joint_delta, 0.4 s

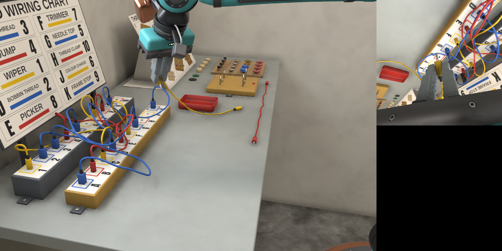R joints -13 -3 97 -21 73 58, 678 66 204, 31 -28 -91, 66 75 -1, 11. Base. Camera 359 843 455, 28 -87 -41, -95 -31 0

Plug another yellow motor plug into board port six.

R513529555321156452489 B500500500
